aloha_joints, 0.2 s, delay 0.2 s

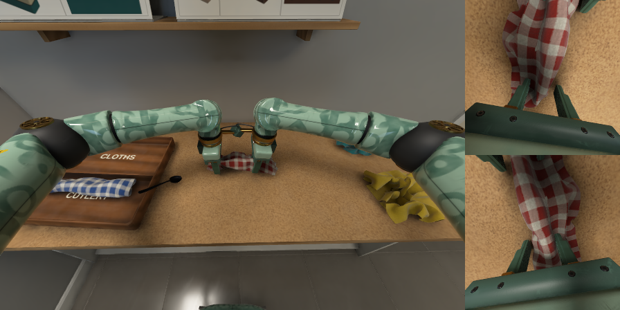R joints 97 24 -91 88 113 -96 4, 558 -79 848, 6 8 -99, 100 -1 6, 46. L joints 97 20 -93 85 113 -96 5, 557 54 844, 6 -7 -100, -100 -1 -6, 46. Torso joints 232. Base. Head 0 46. Camera 194 0 1267, 70 0 -72, 0 -100 0
[1.701, 0.342, -1.623, 1.491, 1.969, -1.671, 0.096, 0.42, 1.690, 0.420, -1.594, 1.535, 1.973, -1.679, 0.063, 0.42, 0.232, 0.000, 0.000, 0.000, 0.001, 0.799]

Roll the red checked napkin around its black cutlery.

[1.753, 0.357, -1.618, 1.509, 2.043, -1.721, 0.115, 0.45, 1.727, 0.436, -1.595, 1.559, 2.026, -1.716, 0.084, 0.45, 0.232, 0.000, 0.000, 0.000, 0.001, 0.798]
